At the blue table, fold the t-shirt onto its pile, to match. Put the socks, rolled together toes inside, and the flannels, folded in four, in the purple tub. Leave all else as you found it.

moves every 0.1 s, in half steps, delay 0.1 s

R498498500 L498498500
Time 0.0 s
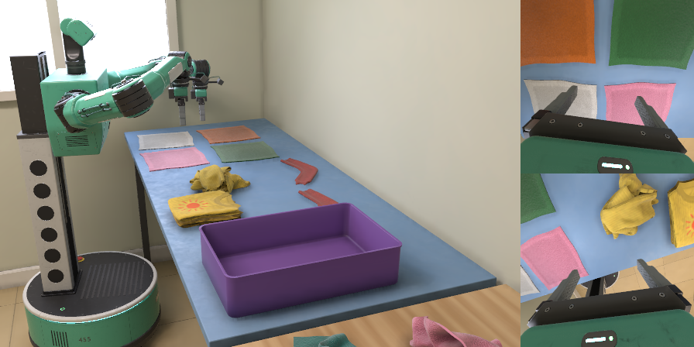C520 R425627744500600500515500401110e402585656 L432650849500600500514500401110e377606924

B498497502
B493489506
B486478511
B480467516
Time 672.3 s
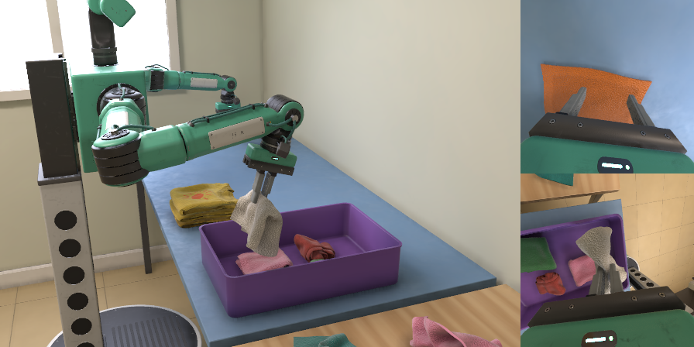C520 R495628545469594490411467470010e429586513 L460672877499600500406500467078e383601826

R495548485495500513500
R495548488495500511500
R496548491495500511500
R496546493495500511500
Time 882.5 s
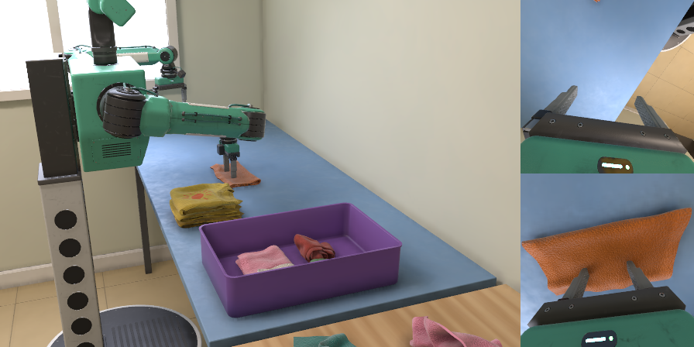C520 R468683751500600500538500407073e489609663 L405630811499600500416500446110e312579813

R499504498
R499504498500500500490
R499504498500500500490
hold
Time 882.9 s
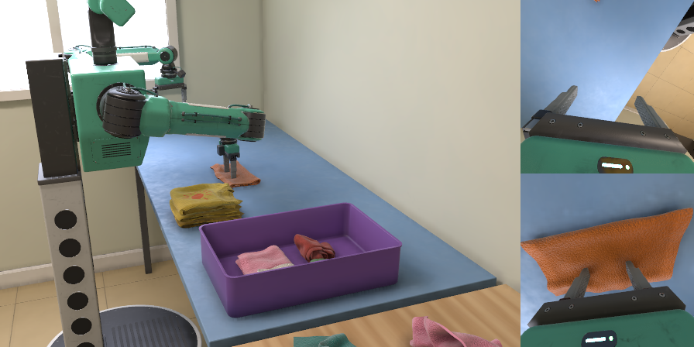C520 R468684752500600500538500407063e489609664 L405630811499600500416500446110e312579813

hold
R501504496500500500490
R501504496500500500490
R499504498500500500503
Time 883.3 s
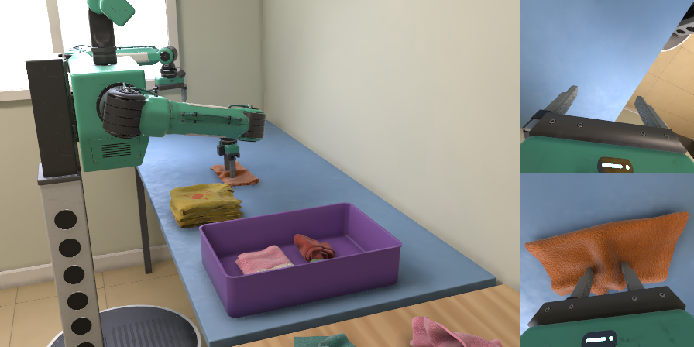C520 R468684752500600500538500408054e489609663 L405630811499600500416500446110e312579813

hold
R501502496500500500490
R501504496500500500490
hold
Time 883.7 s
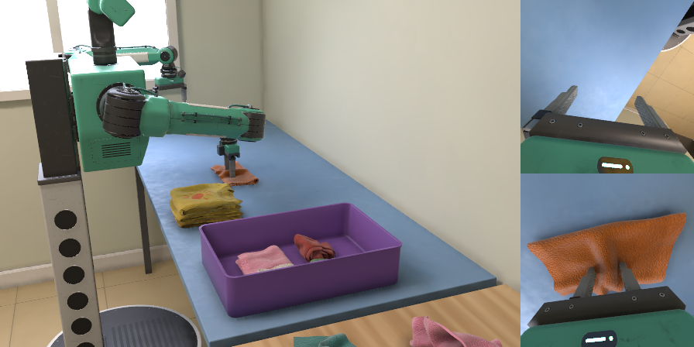C520 R468684751500600500538500408047e489609663 L405630811499600500416500446110e312579813

hold
R499504498498500500490
R499502498498500500490
R499504496500500500503
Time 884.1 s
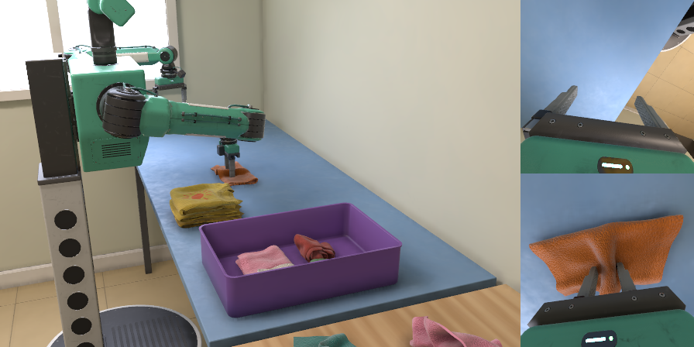C520 R468684752500600499538499408037e488609664 L405630811499600500416500446110e312579813

hold
R501504496500500500493
R500504498500500500490
hold
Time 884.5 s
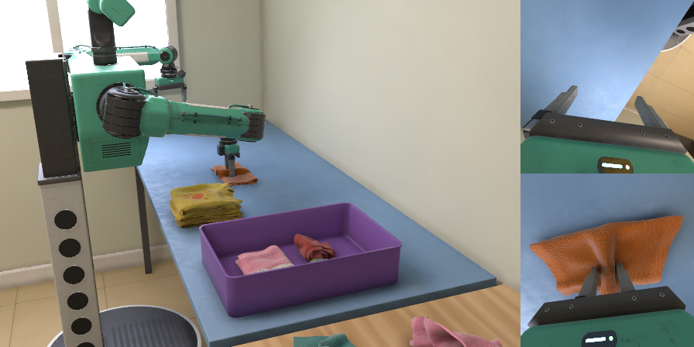C520 R468684751500600500538500408030e489609664 L405630811499600500416500446110e312579813

hold
R499502498500500500491
hold
R499504496
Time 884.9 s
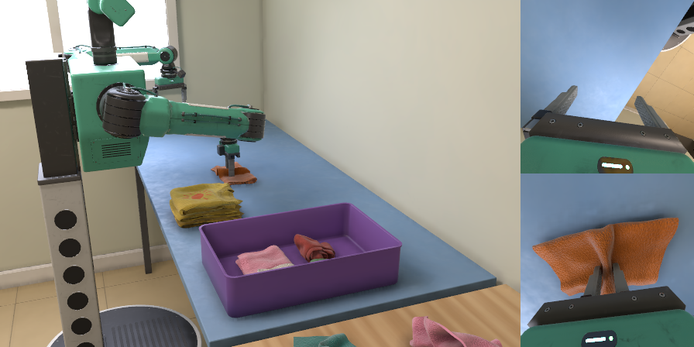C520 R468684752500600500538500408022e489609664 L405630811499600500416500446110e312579813

hold
R499504496500500500492
hold
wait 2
R499504498498500500492
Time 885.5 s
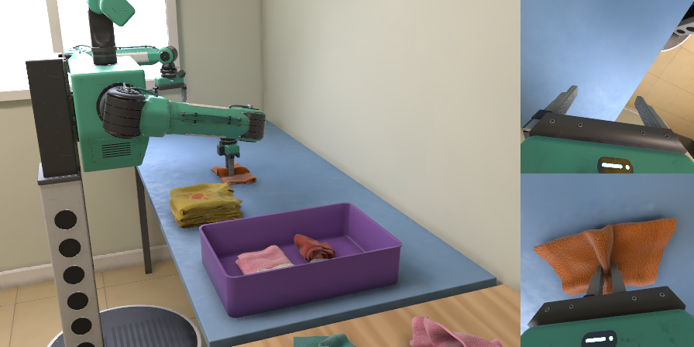C520 R468684751500600500538500408016e489610663 L405630811499600500416500446110e312579813

R499504498498500500492
hold
hold
R499504498500502500495
hold
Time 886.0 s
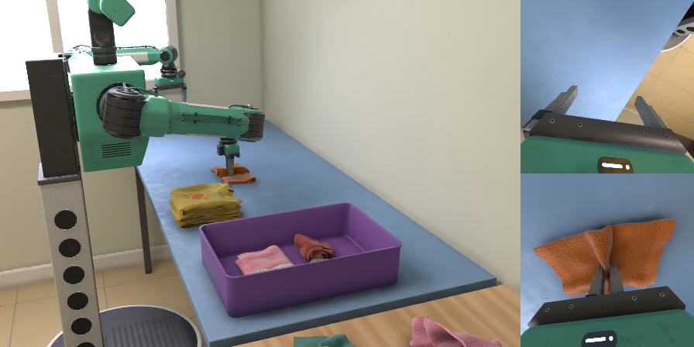C520 R468684752500600499538499408011e488609664 L405630811499600500416500446110e312579813

R499504496500500500500
hold
hold
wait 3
R499490498
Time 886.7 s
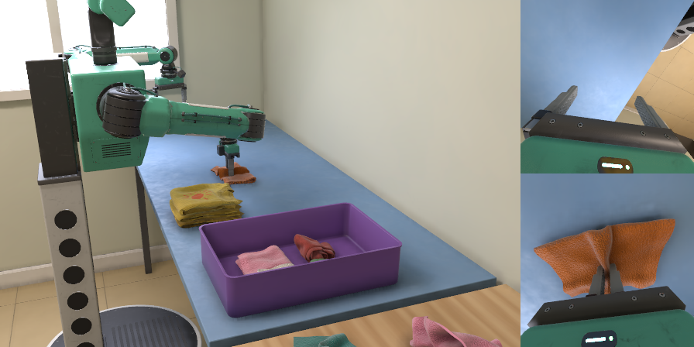C520 R468684751500600500538500408011e488609664 L405630811499600500416500446110e312579813

R500480498
R501474496
R499468496
R499460496
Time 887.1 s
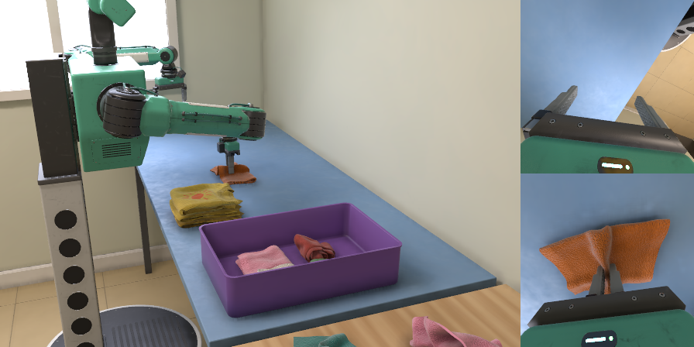C520 R468680751500600500538500408011e489607663 L405630811499600500416500446110e312579813

R500456498
R502454499
R503454497500502502500
R503450497e507470498
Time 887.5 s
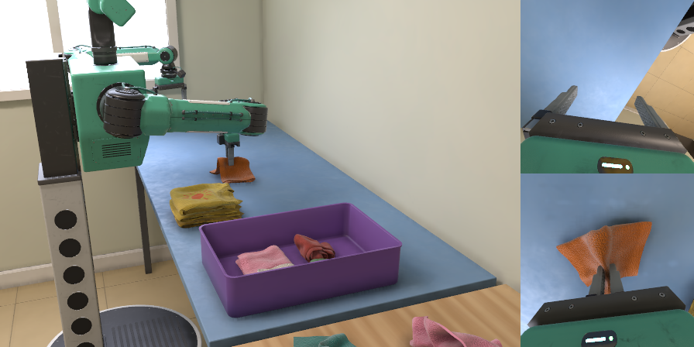C520 R468671751500600500538500407011e491603662 L405630811499600500416500446110e312579813

R503450495500502500500
R506452493
R508452492500504500500
R511452488
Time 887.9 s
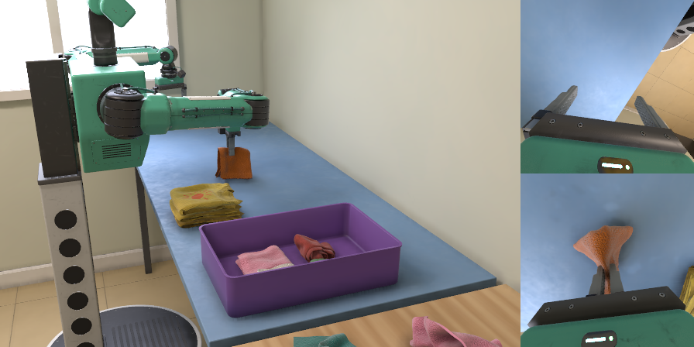C520 R470660751500600500537500407011e493596661 L405630811499600500416500446110e312580813

R512456486500504500500
R513458487
R514460485500502500500
R514464485500504500500
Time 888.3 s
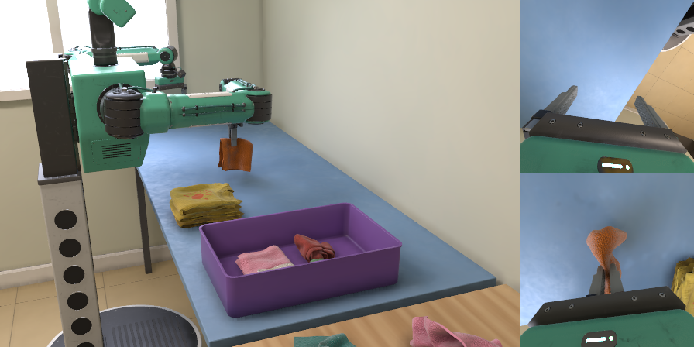C520 R473651748500600500535500406011e495592658 L405630811499600500416500446110e312580813

R514468485
R512472486e503482495
R509476490500502500500e501484494 Le504494501
R504486493e502488499
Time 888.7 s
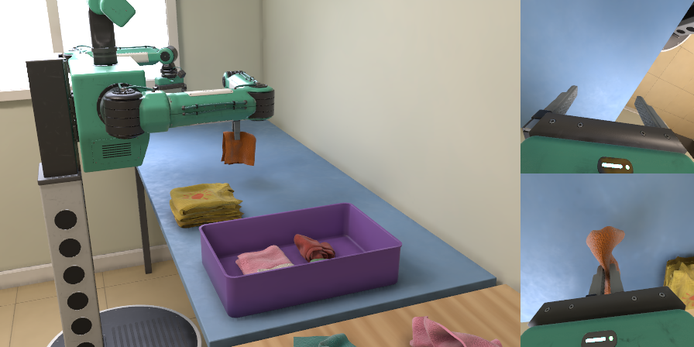C520 R476644746500600500533500406011e496588655 L405630811499600500416500445110e312578813

R501496496500502500500e500500502 Le501512502
hold
hold
hold
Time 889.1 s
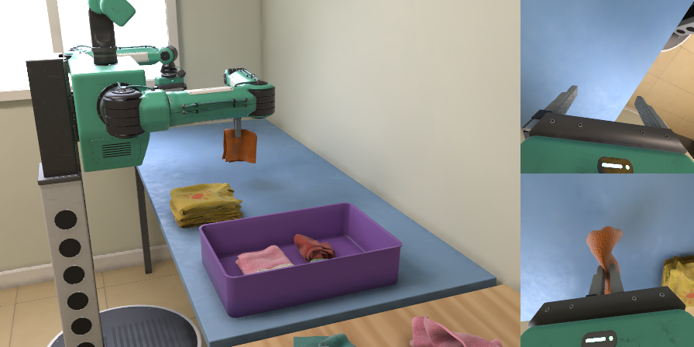C520 R476643745499600500533500406011e496588655 L405630811500600500416500446110e312579813

hold
hold
R501498496
hold
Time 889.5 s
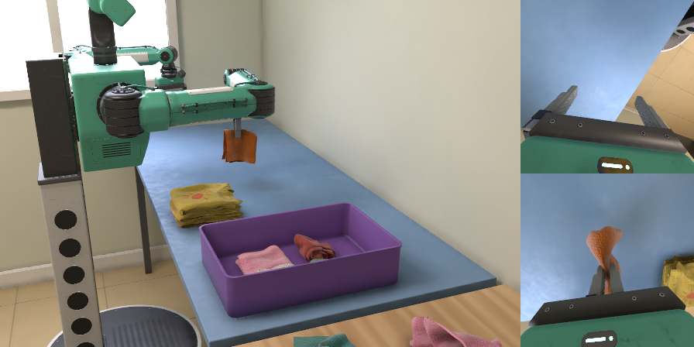C520 R476643745500600500533500406011e496588655 L405630811499600500416500446110e312579813

hold
hold
hold
hold
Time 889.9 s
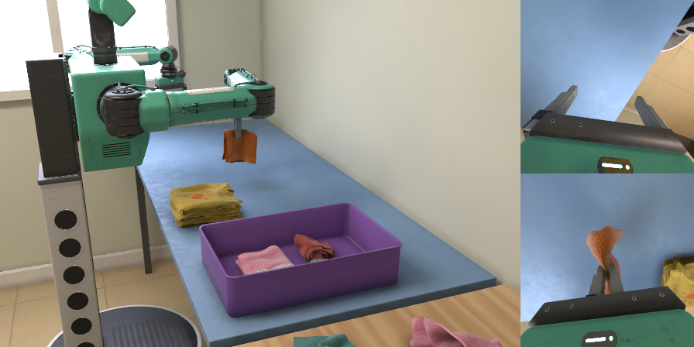C520 R477643745500600500533500406011e496588655 L405630811499600500416500446110e312579813

hold
hold
hold
hold
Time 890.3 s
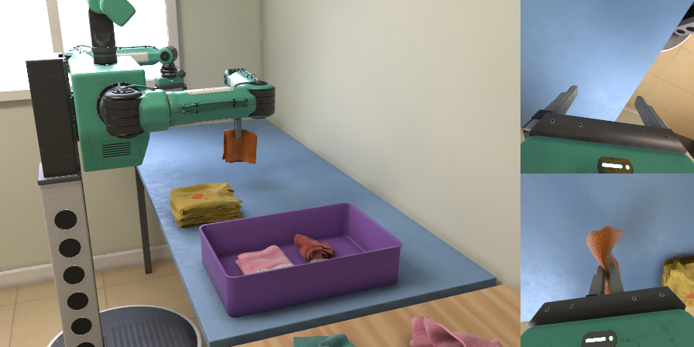C520 R476643745500600500533500406011e496588655 L405630811499600500416500446110e312579813

hold
hold
hold
hold
hold
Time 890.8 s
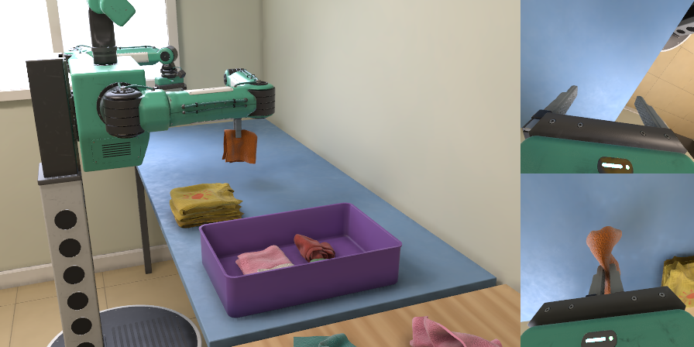C520 R476643745500600500533500406011e496588655 L405630811499600500416500446110e312579813

R499496496500502500500
R508492485500506498500
R516486475500508498500
R522482468502508499500
R525480465502510499500
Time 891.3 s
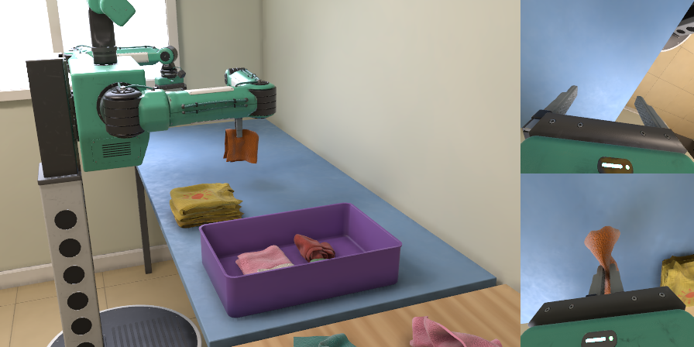C520 R479642742500600500530500404011e499587650 L405630811499600500416500446110e312579813

R525480463500512498500
R525482463500512498500
R526480461501512496500
R529478458501512496500
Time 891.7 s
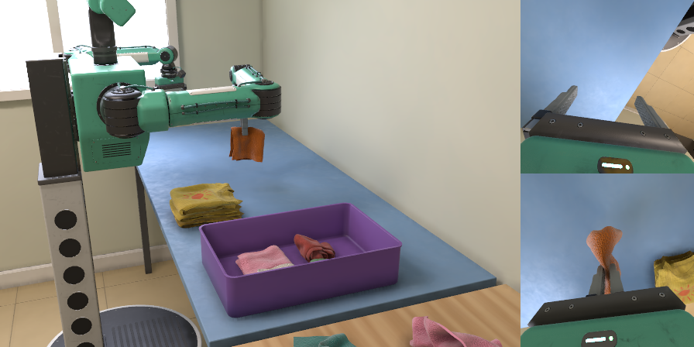C520 R485638735502600501522501402011e502585642 L405630811499600500416500446110e312579813

R531478456501512496500e512486460
R534478455501514496500e511480453
R534478451501514496500 Le501502502
R535480449502514499500
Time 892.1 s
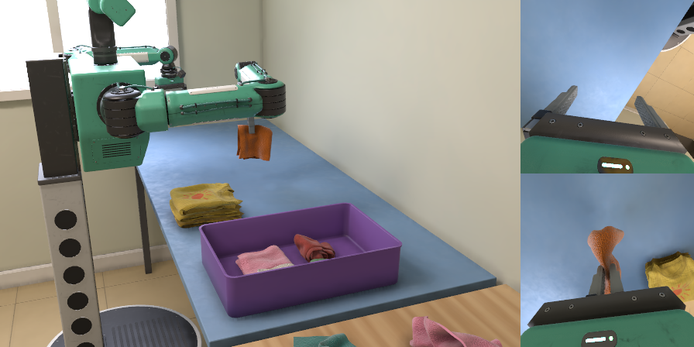C520 R492633725505600502513501401010e504581631 L405630811499600500416500446110e312580813

R537480447503516497500
R538484445501516496500
R540482446501516496500
R542484444503516497500
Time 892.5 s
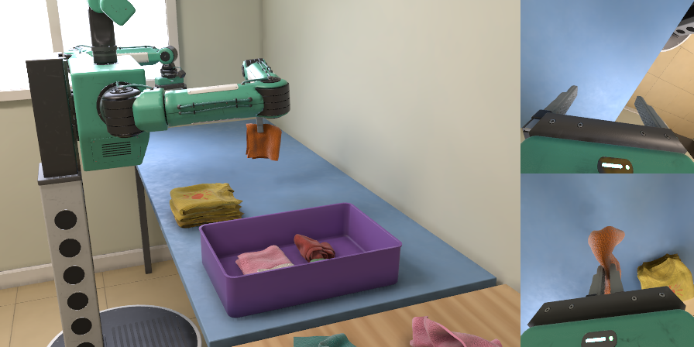C520 R500629714508600503503503400010e506579619 L405630811499600500416500446110e312579813

R543486440503518497500
R544488438503518497500
R546490437503518497500
R546490437505518495500
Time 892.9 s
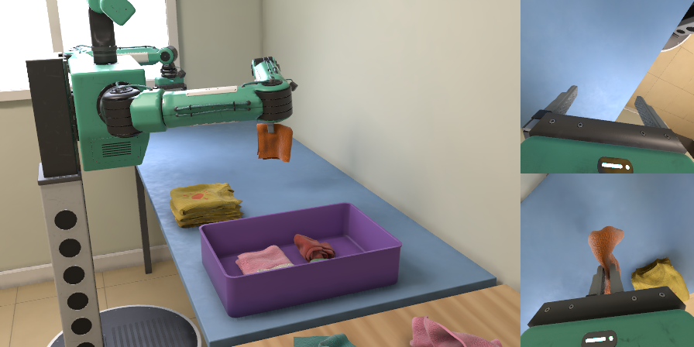C520 R510627701511599504491505401010e506579605 L405630811499600500416500446110e311579813

R548490436505520495500
R549492434505520497500e491498434
R549492434505520497500
R551490432505520495500
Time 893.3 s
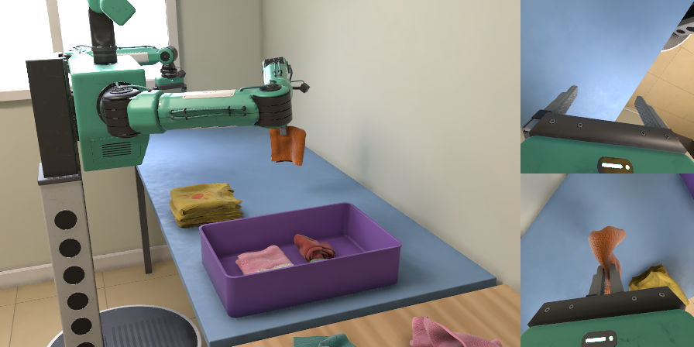C520 R521626688514599506477509403010e505579591 L405630811499600500416500446110e311580813

R552490430505520495500
R552492428505520495500
R552492428505520495500
R552494428505522495500e482498448
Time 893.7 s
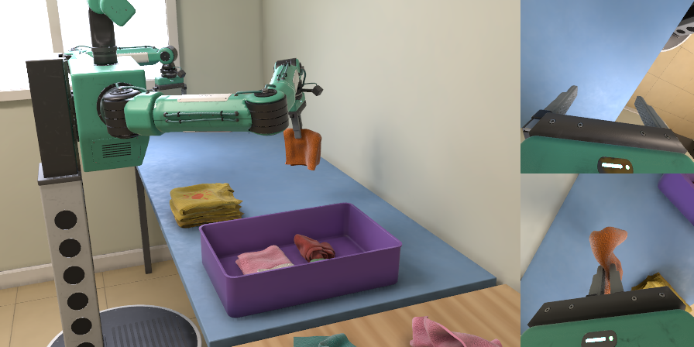C520 R532624673518598508464514408010e501581578 L405630811499600500416500446110e311580813

R552494428507522496500
R552494428507520496500
R553494426505520495500
R549496432505520497500
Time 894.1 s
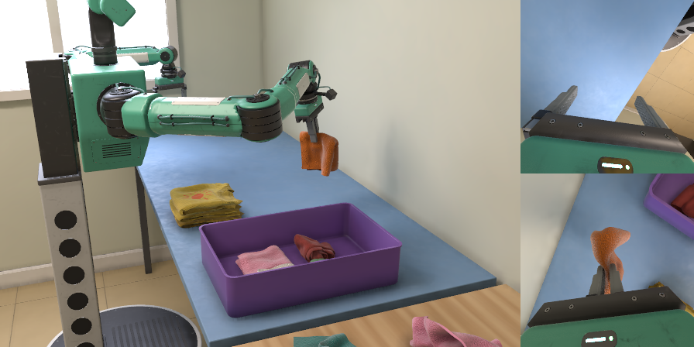C520 R544623657523597509451519415010e496581567 L405630811499600500416500446110e311580813

R531498456502514499500
hold
hold
hold
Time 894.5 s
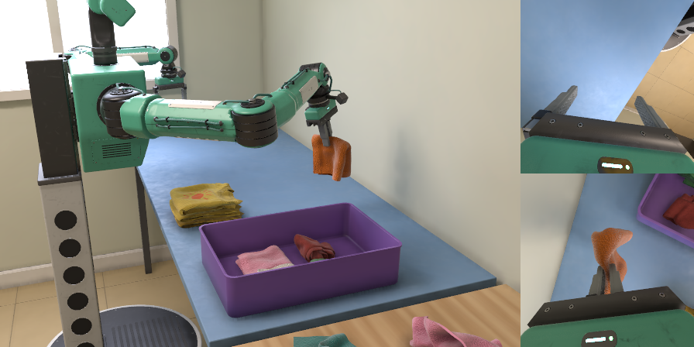C520 R550623650524597508445521419010e495582564 L405630810499600500416500446110e312580813

hold
hold
hold
hold
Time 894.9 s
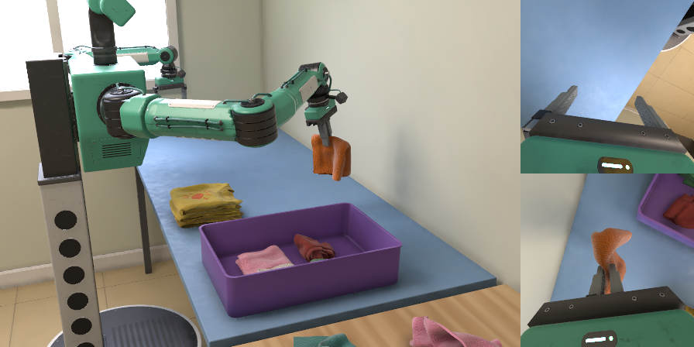C520 R550623650524597508445521419010e495582564 L405630810499600500416500446110e312580813

hold
hold
hold
hold
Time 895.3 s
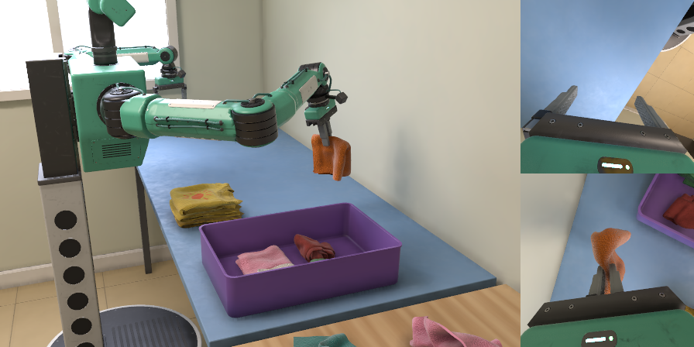C520 R550623650524597508445521419010e495582564 L405630811499600500416500446110e312580813

R520498468505510497500e490500481
R542498436507518496500e481500467
R552498422509520496500e478504462 Le504496501
R551498424509520496500e479510466
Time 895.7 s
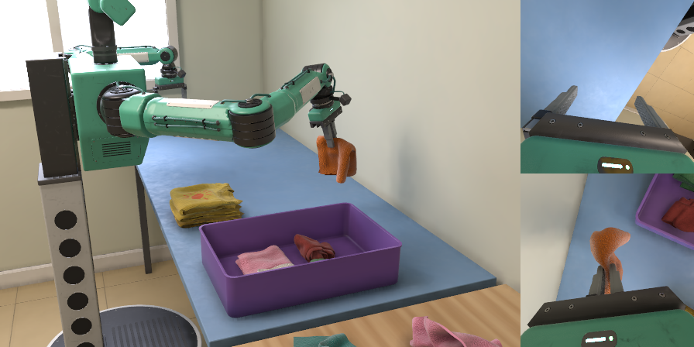C520 R556623642527596509439524424010e492582558 L405630811499600500416500446110e311579813

R553498426510520494500e479504468
R551500426510520494500
R551500426510520494500
R550500428510518494500
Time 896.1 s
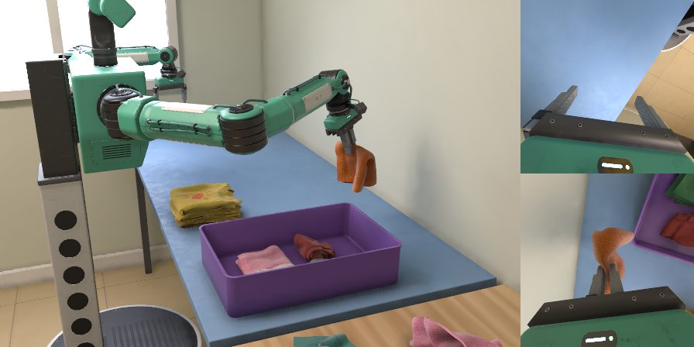C520 R567623626531594512430531436010e487584551 L405630811499600500416500446110e311580813

R548502427509518496500
R546502429509520496500
R541502432508520494500
R541502434508518494500e489498487
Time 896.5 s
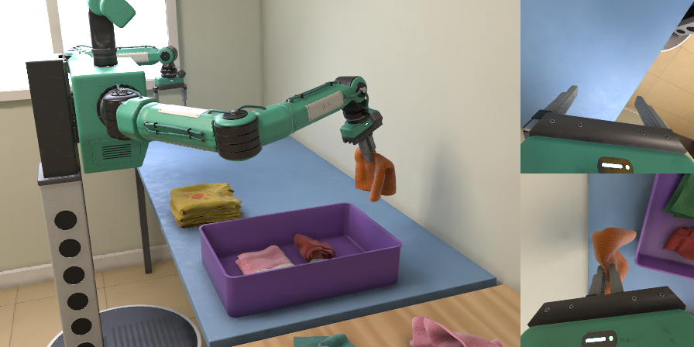C520 R578624610536592514423537448010e484586548 L405630810499600500416500446110e312579813

R536502435507516496500e492500490
R534504436509516496500e494504492
R529508439510516494500
R527510441508514494500
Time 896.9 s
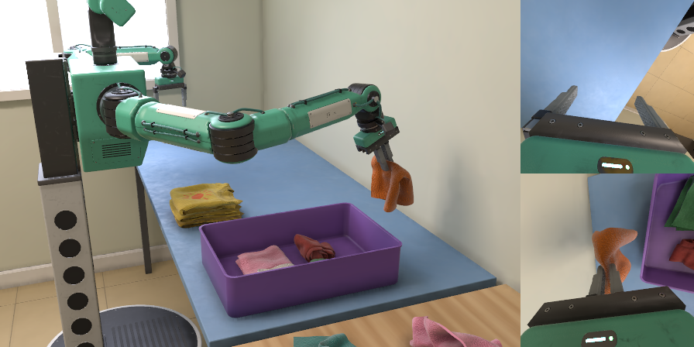C520 R586625596540590515419543460010e482586545 L405630810499600500416500446110e311578813

R525520438505512495500
R526532436505510495500
R521542445506508493500
R517546457506508493500
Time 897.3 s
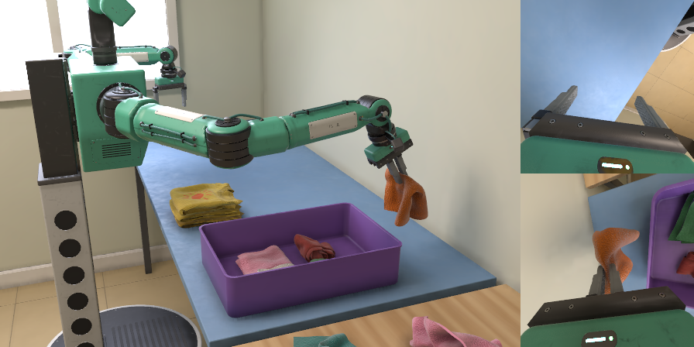C520 R592631583545588515418547468010e480590543 L405630810499600500416500446110e311578813

R504546474505506495500
R491544486
R476544490502502499500
R466540488
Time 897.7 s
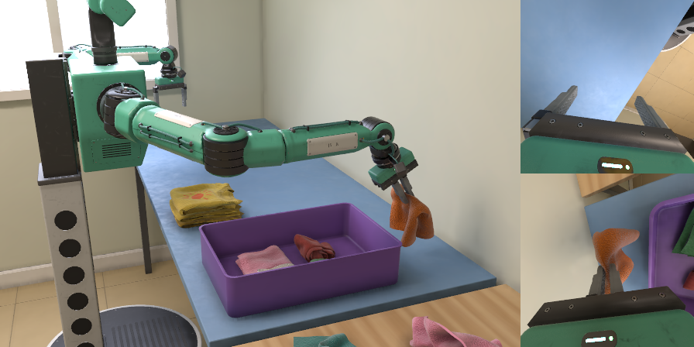C520 R593641577547587516418550471010e477593540 L405630810499600500416500446110e311578813

R462532487e475502476
R462522487502500499500e473498475 Le501508502
R462514489503500497500e468498472
R460512488501502496500e464498471
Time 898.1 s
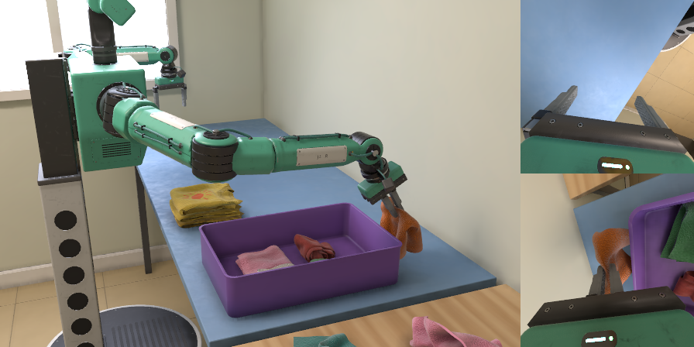C520 R585648575548586517419551472010e470593534 L405630810499600500416500446110e312579813

R460506486501502496500e467494474
R462504487
R476502490502500499500
hold
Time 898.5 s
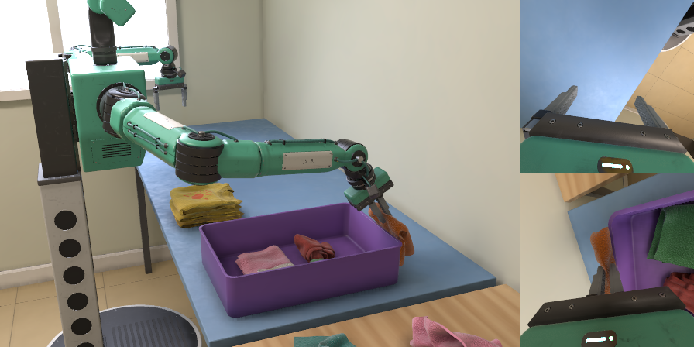C520 R577650572550585517420553473010e464592529 L405630810499600500416500446110e312579813

hold
hold
hold
hold
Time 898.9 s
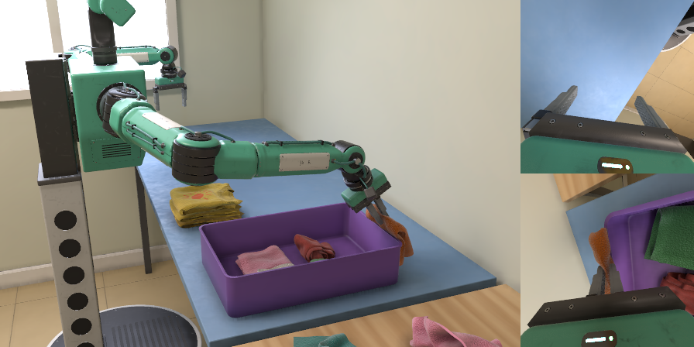C520 R577650572550585517420553473010e464592529 L405630810499600500416500446110e312579813

R496496501
hold
hold
hold
